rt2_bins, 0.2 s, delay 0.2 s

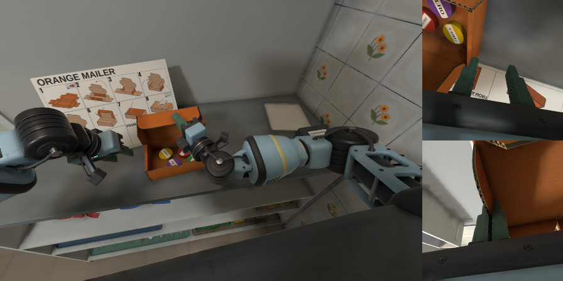R 549 11 189, 89 44 11, 12 1 -99, 2. L 498 190 116, 41 -17 -90, -6 97 -21, 42. Base. Head -12 48. Camera 162 -16 506, 65 -14 -75, -21 -98 0

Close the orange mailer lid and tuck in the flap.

0 122 128 128 128 126 128 255 160 127 126 135 150 124 103 128 128 128 128 128
